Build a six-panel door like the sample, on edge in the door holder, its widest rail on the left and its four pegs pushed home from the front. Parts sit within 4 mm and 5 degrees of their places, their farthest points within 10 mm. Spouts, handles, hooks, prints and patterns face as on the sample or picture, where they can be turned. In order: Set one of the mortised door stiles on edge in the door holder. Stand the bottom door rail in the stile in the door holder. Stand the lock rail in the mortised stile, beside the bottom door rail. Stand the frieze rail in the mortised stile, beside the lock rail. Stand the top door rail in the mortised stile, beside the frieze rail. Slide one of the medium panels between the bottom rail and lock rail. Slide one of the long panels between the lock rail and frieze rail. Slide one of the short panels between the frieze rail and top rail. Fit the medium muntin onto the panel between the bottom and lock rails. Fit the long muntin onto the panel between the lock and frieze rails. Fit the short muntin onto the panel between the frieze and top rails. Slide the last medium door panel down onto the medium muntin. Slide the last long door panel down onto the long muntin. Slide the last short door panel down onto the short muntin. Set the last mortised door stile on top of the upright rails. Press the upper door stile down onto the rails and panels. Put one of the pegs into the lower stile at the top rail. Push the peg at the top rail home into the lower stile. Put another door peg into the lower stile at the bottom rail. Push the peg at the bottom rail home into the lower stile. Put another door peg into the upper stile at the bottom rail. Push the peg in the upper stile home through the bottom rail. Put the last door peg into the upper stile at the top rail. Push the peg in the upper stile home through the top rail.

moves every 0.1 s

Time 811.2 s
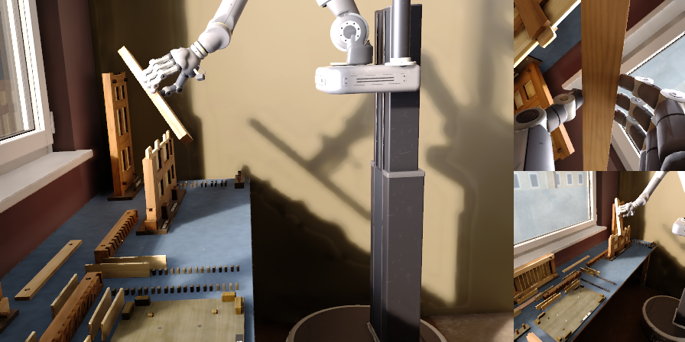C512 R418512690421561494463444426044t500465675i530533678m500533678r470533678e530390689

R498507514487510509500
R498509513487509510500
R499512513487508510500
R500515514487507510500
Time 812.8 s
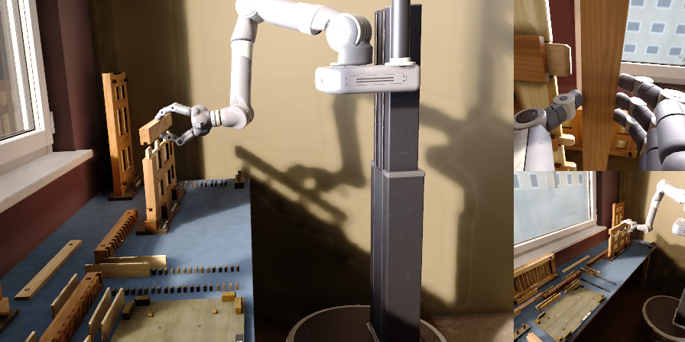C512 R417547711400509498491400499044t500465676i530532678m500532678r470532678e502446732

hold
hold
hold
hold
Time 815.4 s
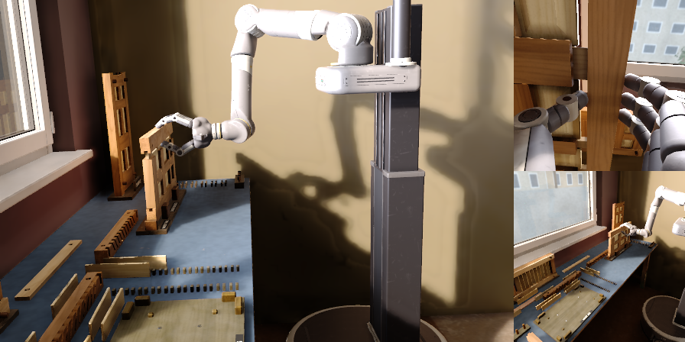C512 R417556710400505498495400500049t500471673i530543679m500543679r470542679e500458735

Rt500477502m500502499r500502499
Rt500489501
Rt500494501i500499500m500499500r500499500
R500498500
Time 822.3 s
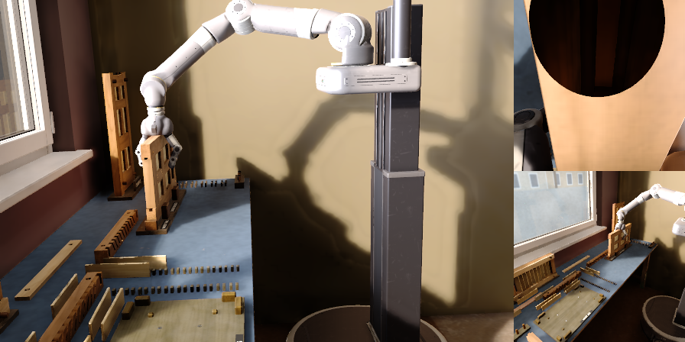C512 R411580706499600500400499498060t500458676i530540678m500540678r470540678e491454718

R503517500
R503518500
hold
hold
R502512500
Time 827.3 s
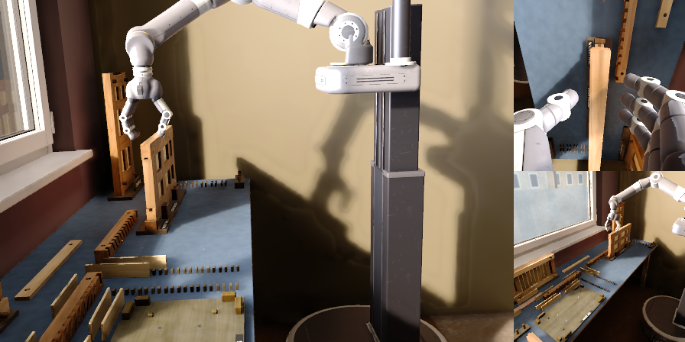C512 R412545663500600500400500498068t500454677i530547680m500545679r470547680e493431697

Rt500460503i500564491m500539502r500559493
Rt500458498i500563483m500539498r500561485
Rt500472497m500528496r500543483
Rt500486496i500521487r500523487
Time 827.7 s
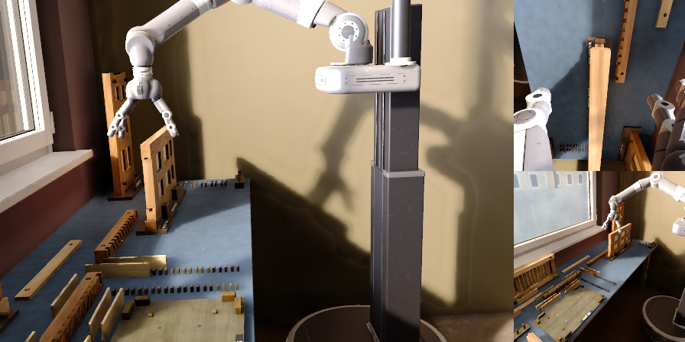C512 R412545663500600500400500498152t500412678i530613666m500587679r470612667e493431697

Rt500492497i500513490r500514489
Rt500496498i500510492r500510491
R501500501t500501498i500506495m500497499r500507494
R505498506t500511499m500489499
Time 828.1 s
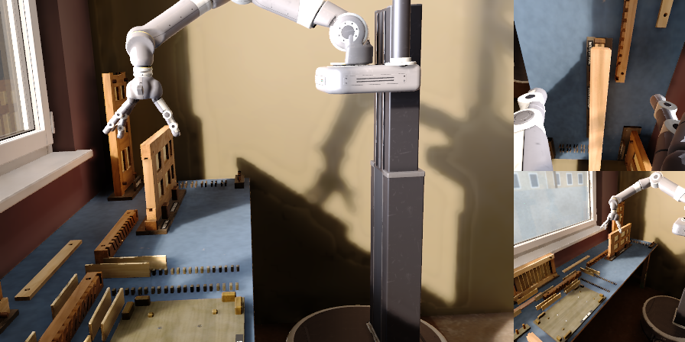C512 R412545664500600500400500498152t500410677i530624657m500587678r470624657e494431697

R511497513m500489499e509491513
R519495523501500500500t500510499m500489499e514485518
R525493532502500500500t500508499m500488500e519478520
R529493536502500501500t500508500m500487500
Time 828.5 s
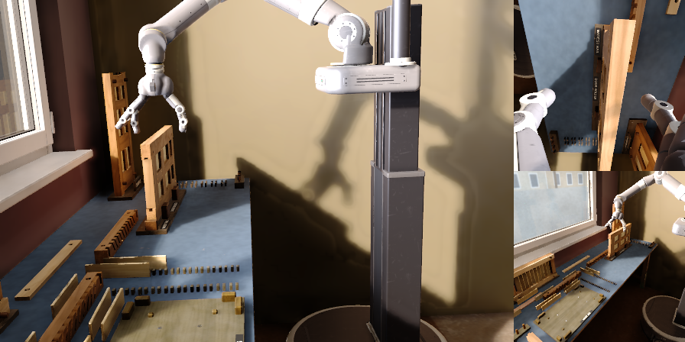C512 R421543676499600502400499498126t500423676i530624657m500572678r470625657e499424704

R532494539502500500500t500507500m500487500
R532496541502500500500t500507500m500487500
R530498542502500500500t500507500m500487501
R529501543503500500500t500508500m500487501
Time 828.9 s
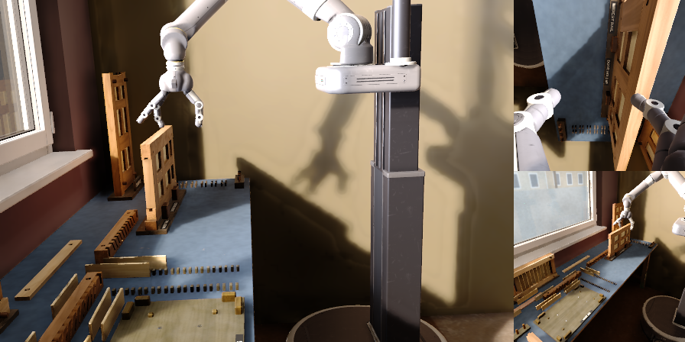C512 R435541695497600505400497497102t500431676i530624657m500556678r470625657e510413713

R529503543503500500500t500508500m500488499e521489517
R528505543503500499500t500509500m500489494
R526507544t500510500m500488488
R525510544502500500500t500510500m500487484
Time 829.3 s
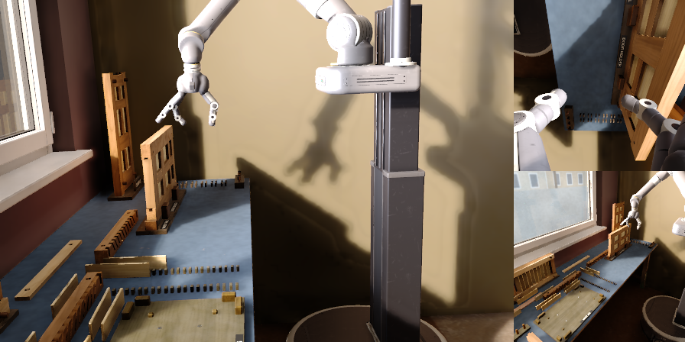C512 R446544715497600509400497497077t500440676i530625657m500540670r470625657e519409721

R524511544503500501500t500510500m500489488
R523512544503500500500t500510499m500490493
R523514544503500500500t500511494m500491498e511503516
R522516545503500500500t500512489m500494499e510505518
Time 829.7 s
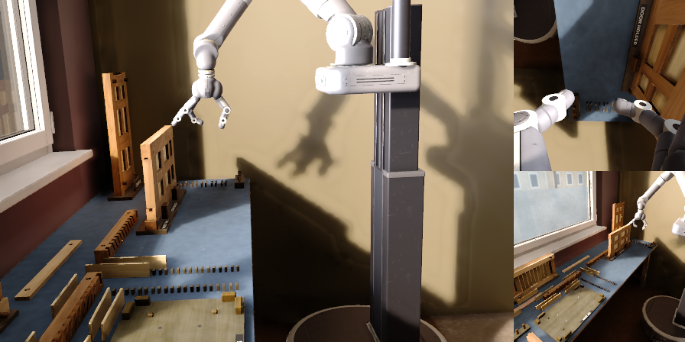C512 R456550735496599513400497497051t500453673i530624657m500527660r470625657e525408727

R521517544503500501500t500512485m500494500
R520518544503500501500t500513487
R519519543503500500500t500510491
R518521544503500500500t500507496
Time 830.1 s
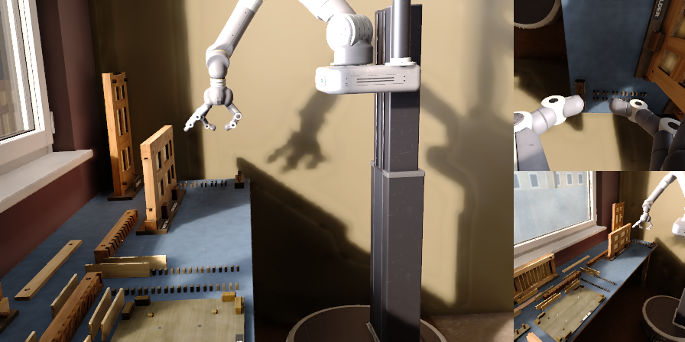C512 R464558755496598517400496496032t500468658i530624657m500523661r470625657e527412735

R518522544503500501500t500505499
R517522543503500501500t500505501e505516519
R516523543503500501500t500503500m500499499
R514526542503500501500t500504499i500497502m500495498r500497503
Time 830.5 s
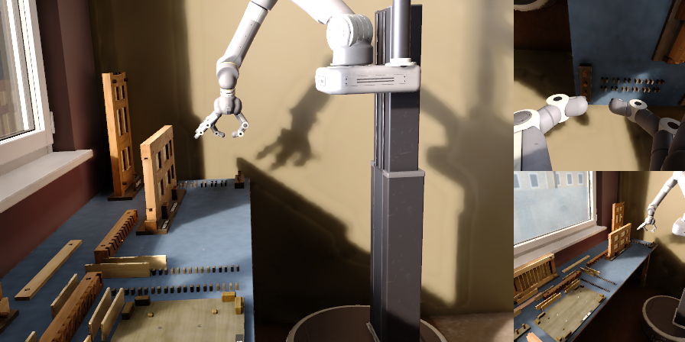C512 R471569775494598521400495496027t500472658i530624657m500523660r470625657e529419744

R513528541t500501500i500501500m500499499r500500501
R511529541503500501500t500503499i500498502m500496498r500497503
R510530541503500501500t500501501i500502499m500503501r500501499
R508531539503500501500
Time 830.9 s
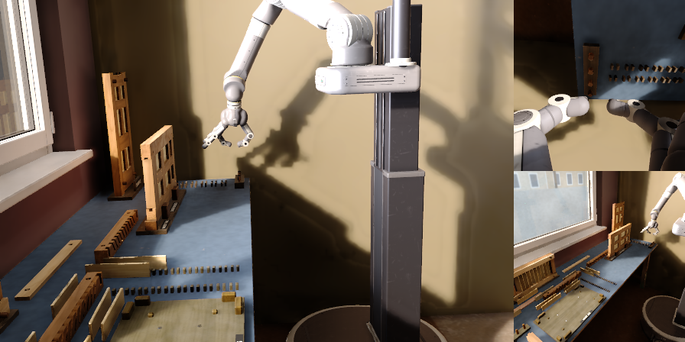C512 R475583794494597524400494496023t500474658i530624658m500521659r470623659e529431752

R507532539503500501500i500501499
R505534537503500501500e502537518
R504535536503500501500
R504533534503500501500
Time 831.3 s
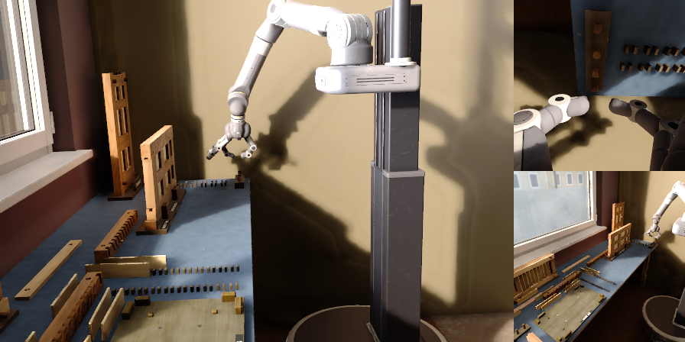C512 R477598810493596527400494496026t500474658i530624657m500523660r470623659e530448761

R502529529
R501521521502500501500
R500513514
R500506507
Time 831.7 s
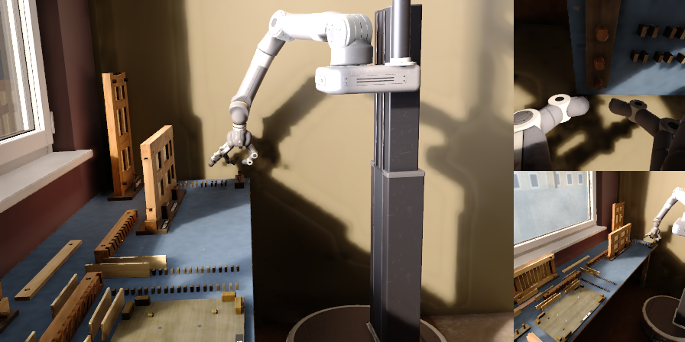C512 R478607819492596529400493496026t500474658i530624657m500523660r470623659e531461764

hold
hold
hold
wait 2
R499500499
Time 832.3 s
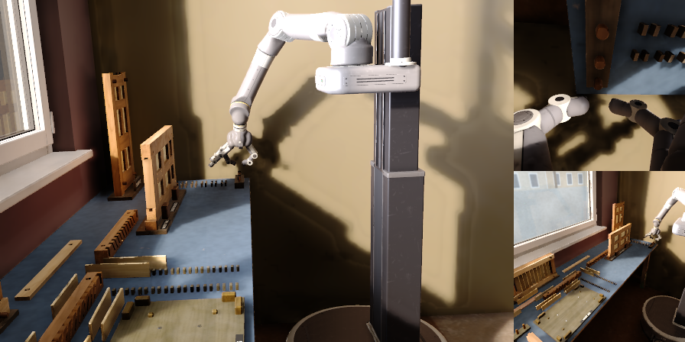C512 R478607819492595529400493496026t500474658i530624657m500523660r470623659e531461764

hold
R499500500
hold
hold
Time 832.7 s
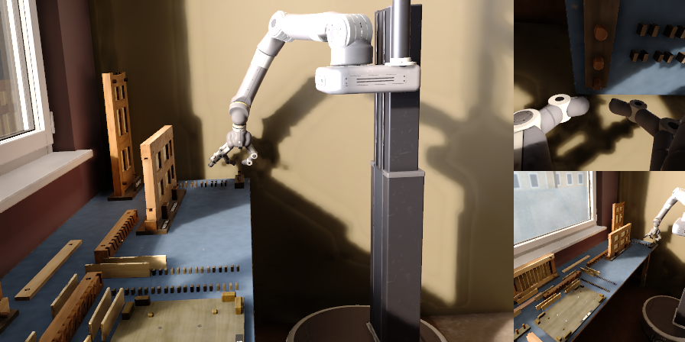C512 R477607819492595529400493496026t500474658i530624657m500523660r470623659e531462764

R500507500
R500514500500500499500
R500517500
R500516500
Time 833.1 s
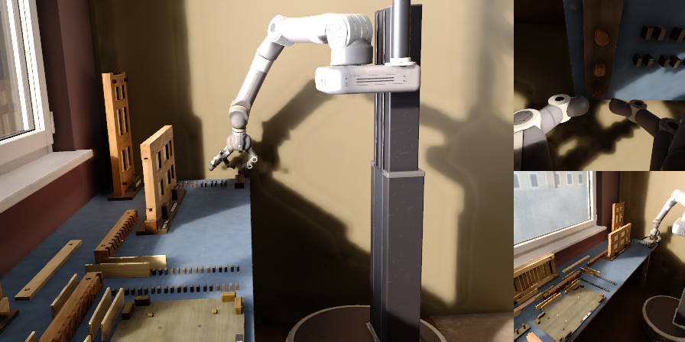C512 R477612819493596529400494496026t500474658i530625657m500523660r470623659e530466764

R500514500
R500512499
R500507500
hold
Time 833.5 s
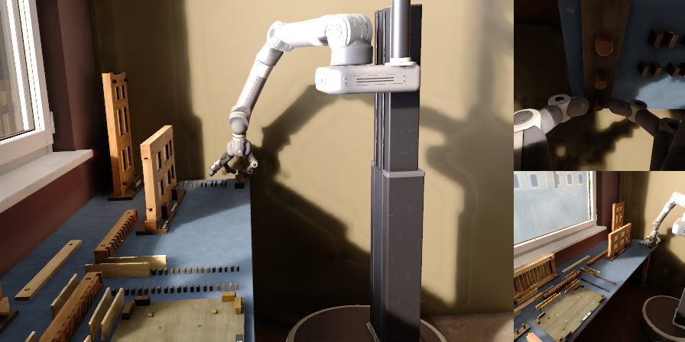C512 R477617819493596529400494496026t500474658i530625657m500523660r470623659e529471764

hold
hold
Rt500505500m500496500
Rt500506500m500495500
Rm500495500
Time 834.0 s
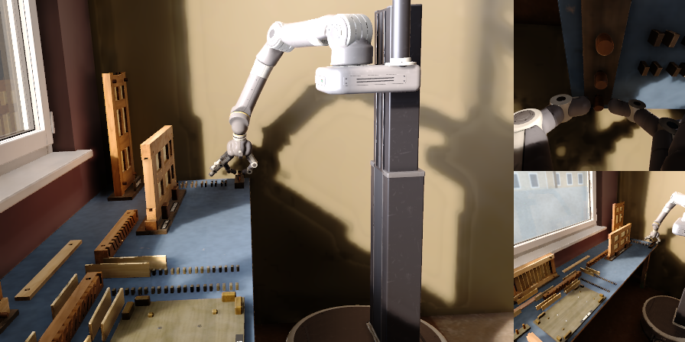C512 R477617819493595529400494496020t500477658i530625657m500520660r470623659e529471764

Rt500504500m500495500
Rt500503500m500495500
Rt500503500m500495500
Rt500499499m500499499
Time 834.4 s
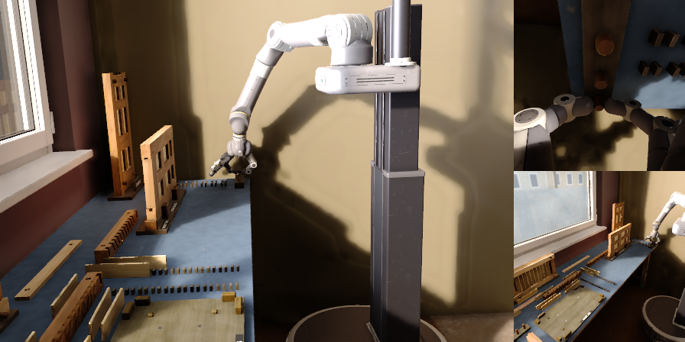C512 R477617819493595529400494496012t500480659i530625657m500516661r470623659e529471764

Rt500502498i500497502m500496497r500500499
Rt500504496i500493506m500492495r500496503
Rt500506496i500493506m500490494r500493506
Ri500492506r500493505
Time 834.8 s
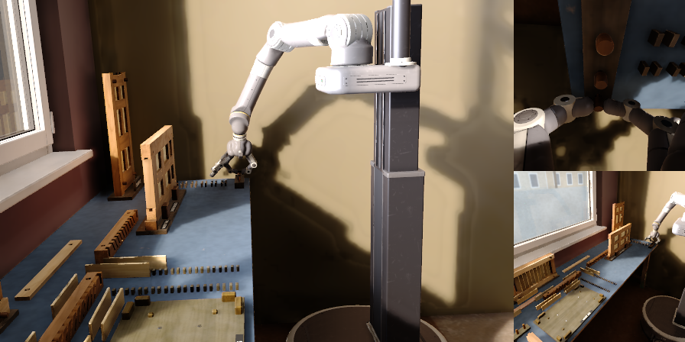C512 R477617819493595529400494496010t500481657i530619661m500514659r470616665e529471764

Rt500506498i500492506m500490496r500495504
Ri500492506r500495503
Ri500492505r500494504
Rt500506497i500492505
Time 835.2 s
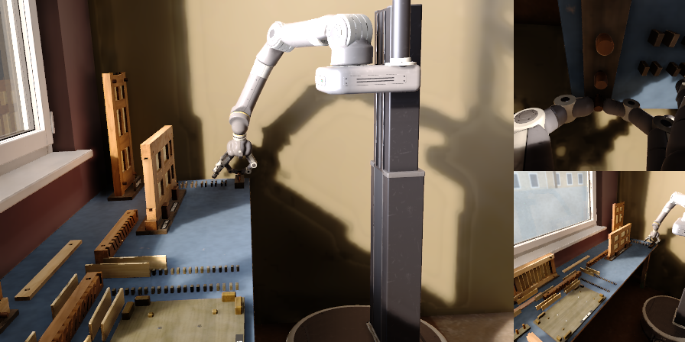C512 R477617819493595529400494496010t500481657i530610668m500514659r470609669e529471764

R500498500i500492505r500494504
R500491500i500492505
R500482499i500492504
R498470497500502501500r500499500
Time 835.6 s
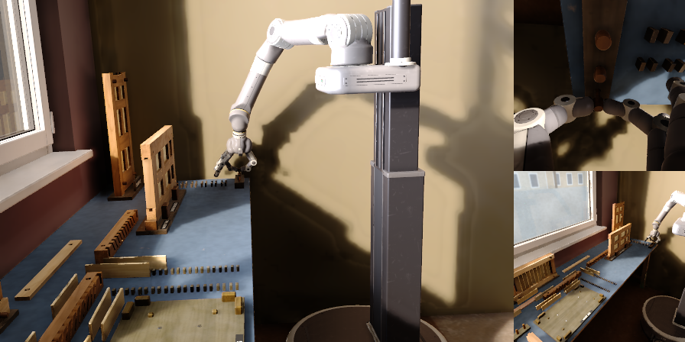C512 R477613819493595529400494496010t500481657i530600674m500514659r470604673e529467764

R494461494499505503500e505465498
R489460487498509505500i500497501m500490495e504463495
R485463481498514507500r500497501e499466492
R482468479497516508500r500496502e496469489
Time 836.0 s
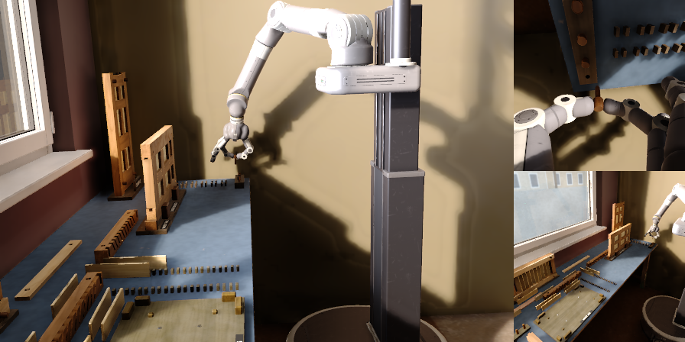C512 R473596814489595529402486510010t500481657i530596676m500514659r470602673e530451761

R482474479497515509500r500495502e496474489
R483480480496514510500r500495502e498479491
R484485481495513511500e499484493
R485491482495513512500r500497501e498488494
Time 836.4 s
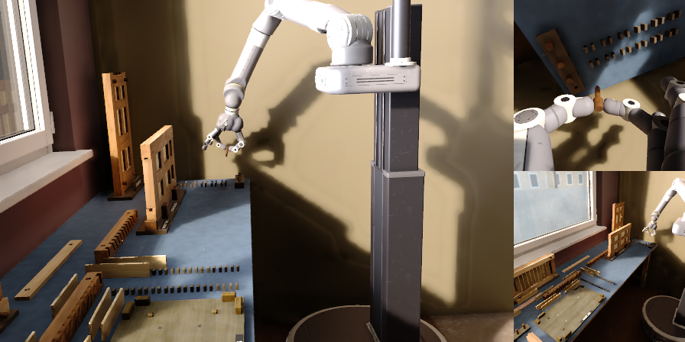C512 R465586805481595526410473533010t500481657i530595676m500514659r470596675e528440756

R485494482495512512500
R485496482495512512500
R485497483495512513500
R486499482494511513500
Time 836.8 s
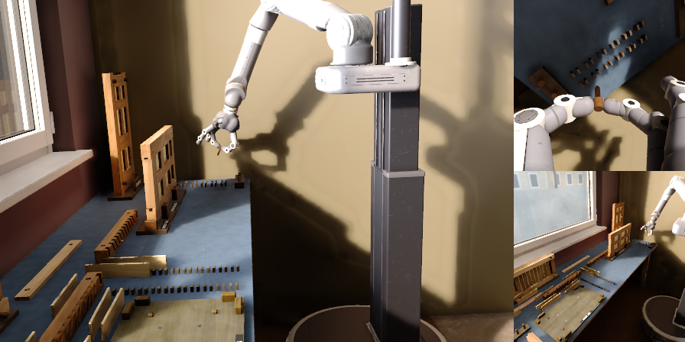C512 R458584796468592523425460552010t500481657i530595676m500514659r470595676e523436751

R487500482493510513500
R487501484493510513500
R487502485493509513500
R487504484493509514500
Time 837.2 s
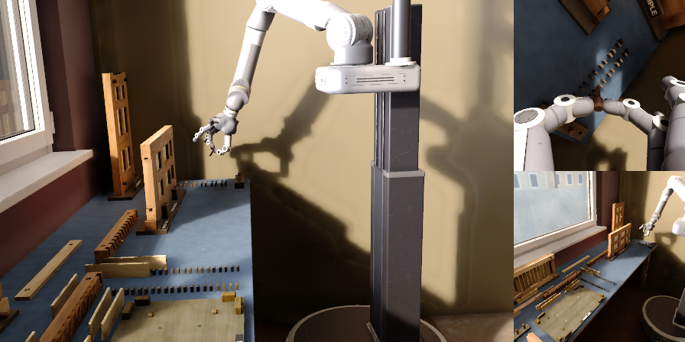C512 R452584789453586520443454568010t500481657i530595676m500514659r470595676e520436748

R488506485492509514500
R489507485492508514500
R489508485492507514500
R488509485491507515500
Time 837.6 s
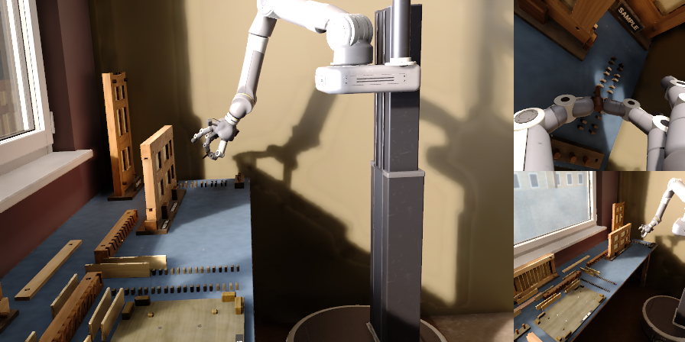C512 R447587782439577516462453580010t500481657i530595676m500514659r470595676e521442752

R488510486491507515500
R489512486491506515500
R489514486491506515500
R489516486491505515500
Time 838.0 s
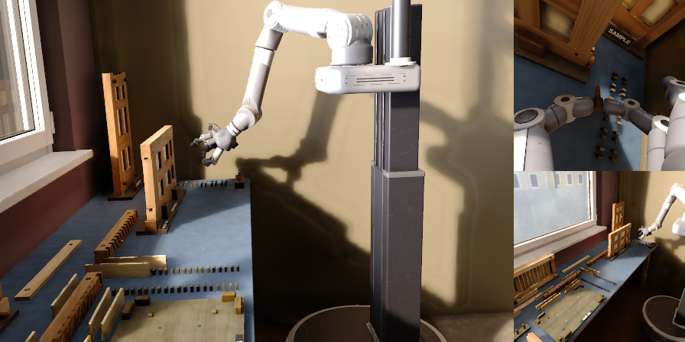C512 R441592775425564513481460590010t500481657i530595676m500514659r470595676e527455761

R489518486490505515500
R490521486490504515500
R490523487490503515500
R490524487490503515500e515557505
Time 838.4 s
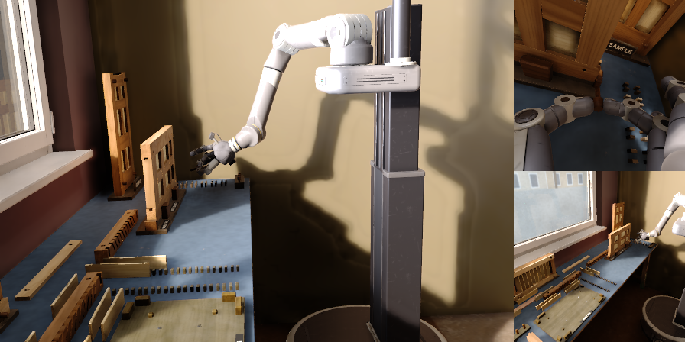C512 R436601769413548509495472596010t500481657i530595676m500514659r470595676e535477768

R489525487490503515500
R486523488491502514500
R482519490492502512500
R481512494
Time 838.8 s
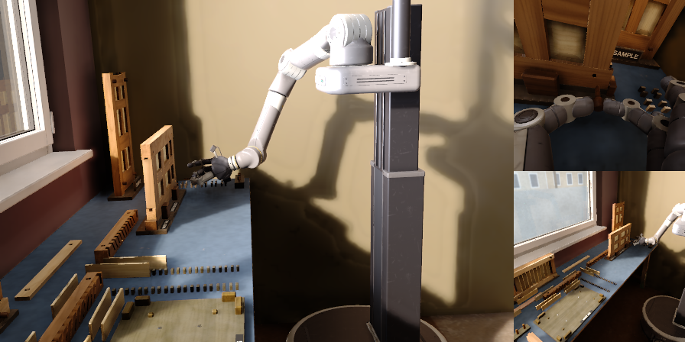C512 R429610764405531507503487599010t500481657i530595676m500514659r470595676e539500765

R483505497499501502500
R490500499
R498500499
hold
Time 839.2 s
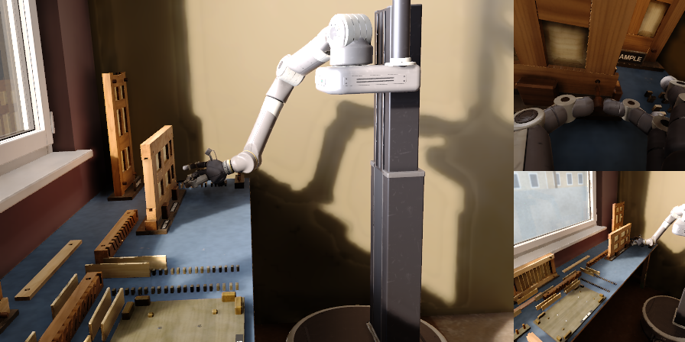C512 R425611763405529508505488599010t500481657i530595676m500514659r470595676e537503763

hold
R497500500500499500500t500508496i500501500m500487493r500501500
R494499501t500512493m500481488r500502499
R493499501t500513493m500479487r500501500
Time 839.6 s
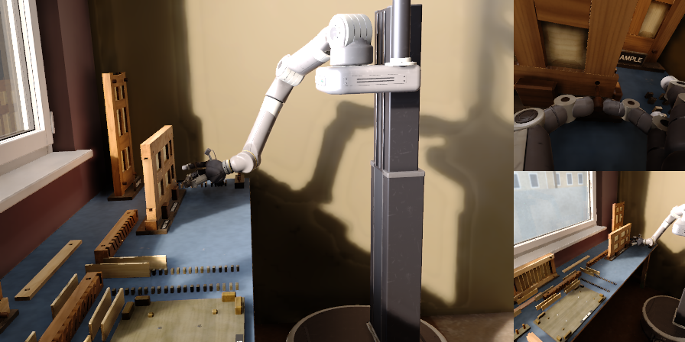C512 R424611763405529507504488599009t500481657i530596676m500514659r470596676e536503763

R493500499t500514493i500499500m500478487
R495500499r500499501
R496500500
R496500501
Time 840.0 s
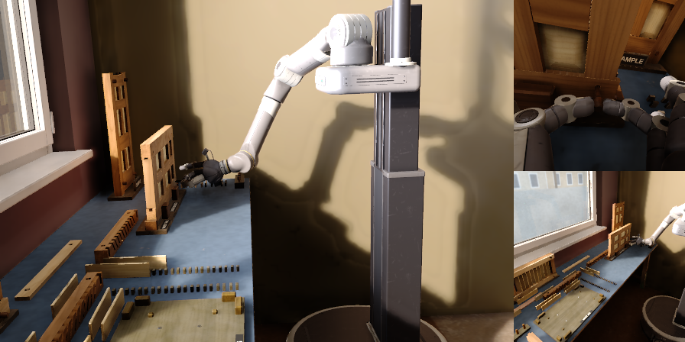C512 R421611763405529507504488599008t500482657i530595676m500514659r470596676e534504762

R494500500
R493499500
R492499500
R491499500
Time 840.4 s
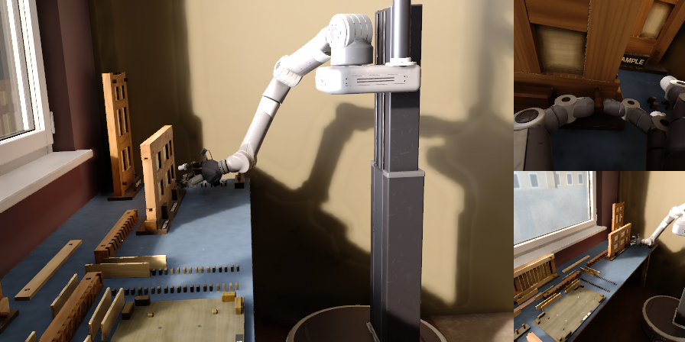C512 R420611763405529507504488599008t500482656i530595676m500514659r470595676e533504761

R490500499
R489499499
R489499499
R491499499
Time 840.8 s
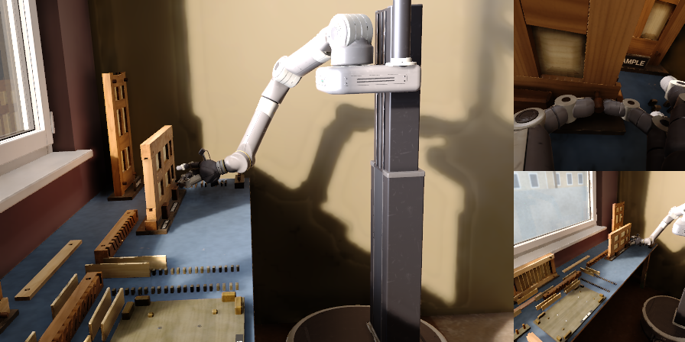C512 R418611763405529507504488599008t500483656i530595676m500514658r470595676e532505760

hold
hold
R498500499t500509496m500483491
R502500499t500503499m500493498
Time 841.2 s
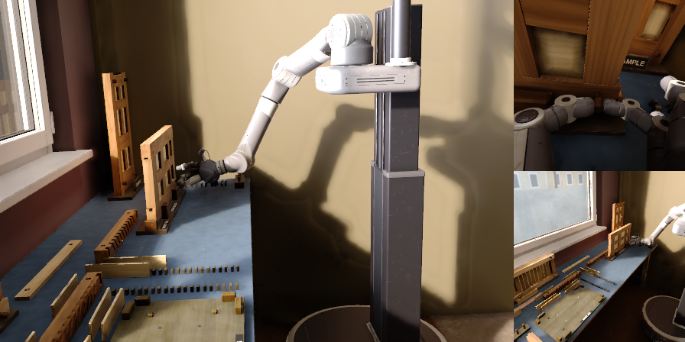C512 R418611763405529507504488599009t500482657i530595676m500514659r470595676e532505760

R503500499t500499500m500499500
R504500499t500498499m500501499
R508500499t500497499m500502499
R512500500t500497499m500503499
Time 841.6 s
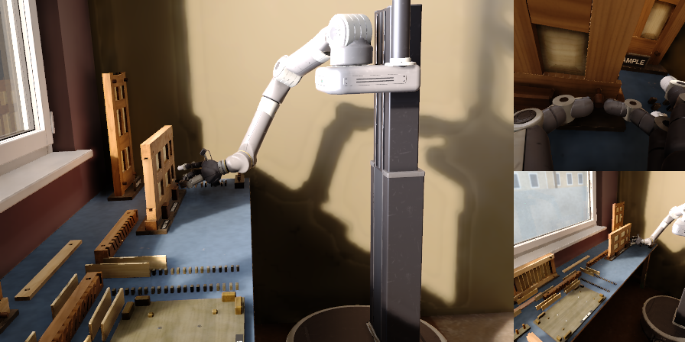C512 R420611763405530507504488599014t500479656i530595676m500516659r470595676e533504761

R514499500500500501500
R513499500i500512494m500504500r500512493
R507500500t500499501i500517491m500503501r500517491
Ri500517490m500503501r500520487
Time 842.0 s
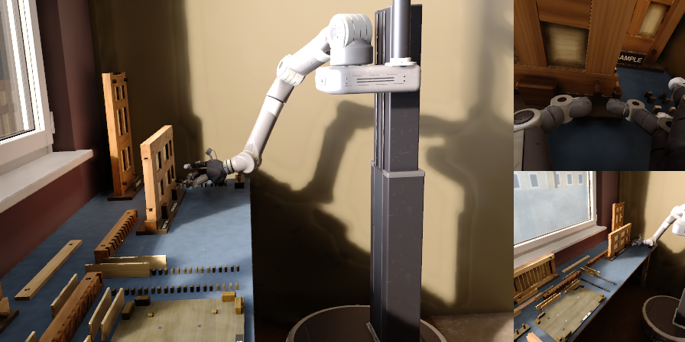C512 R425611763404529507504488599019t500477657i530607670m500520659r470608670e537504763

Rt500499502i500516489r500516489
R500500500t500499501i500513490r500511491
Rt500505500i500511491m500496500r500510492
Rt500506500m500495500
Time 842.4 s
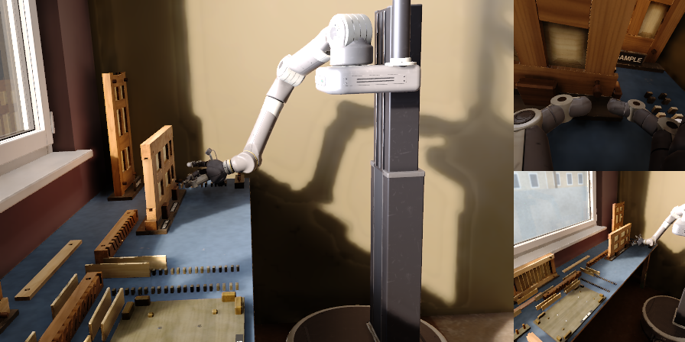C512 R425611763404529507504488599018t500478658i530622659m500520660r470623659e537504763

Rt500505500
Rt500504500m500495500
Rm500495500
Rt500503500m500495500
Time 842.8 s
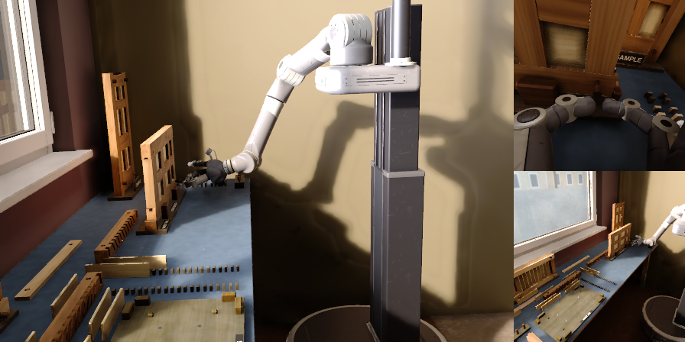C512 R425611763404529507504488599008t500483658i530624657m500514660r470625657e537504763

Rt500503500m500495500
Rt500504500m500495500
Rt500504500m500495500
Rt500504500
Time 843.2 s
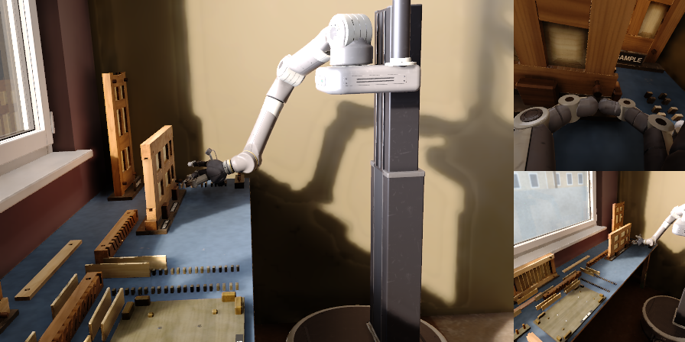C512 R425611763404529507504488599000t500487658i530624657m500508660r470625657e537504763

Rt500504500
Rt500500499
Rt500501498i500498502m500496498r500497503
R498500500i500496504r500494505
R495500500t500502499i500495504r500494505
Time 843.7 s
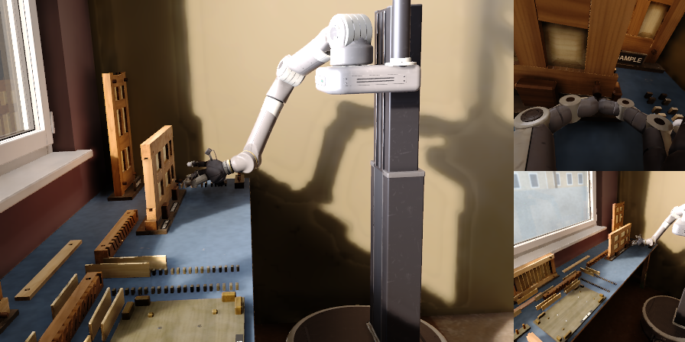C512 R424611763404529507504488599000t500487658i530622659m500507660r470621660e537504763

R494500500499501500500i500493505r500495504
R494500500i500492506r500494504
R493500499i500495504r500494504
R491500499t500504499m500493497r500495504
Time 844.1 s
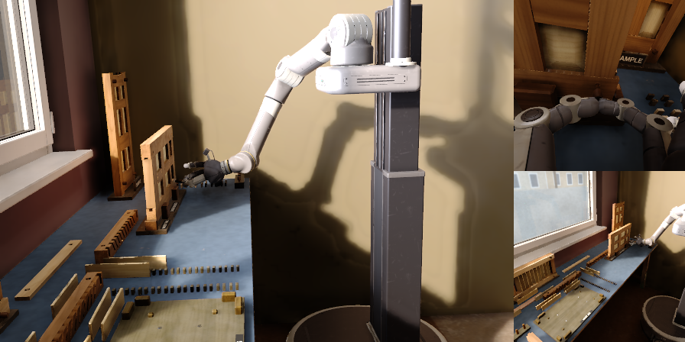C512 R422611763405529508505489599000t500488656i530614665m500507659r470614665e535504762

R487499500t500508496i500496503m500485492r500496503
R484499499t500513493i500493505m500478486r500492505
R484500499i500492505
R485499499i500492505r500492505
